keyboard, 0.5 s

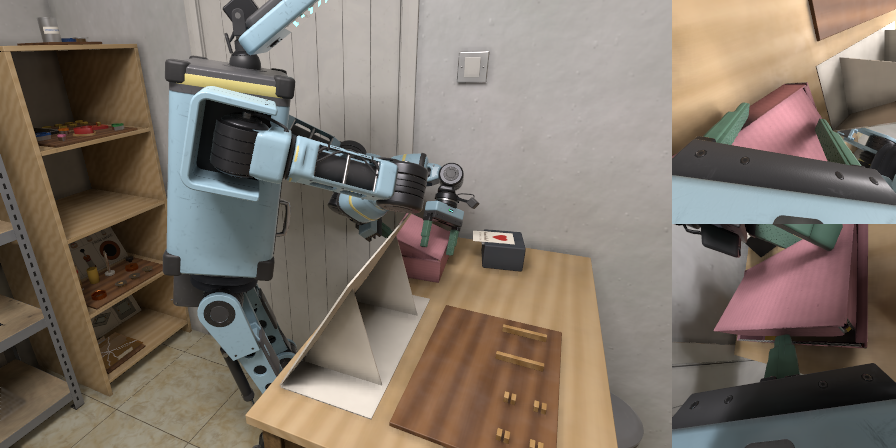R 152 535 1165, 68 67 29, -9 46 -88, 0. L 274 540 1094, -25 83 -49, -81 -46 -36, 93. Base. Camera 1418, -1 39 92, 100 3 0

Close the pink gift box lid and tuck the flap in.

R> a4 w1 L> f1 x1
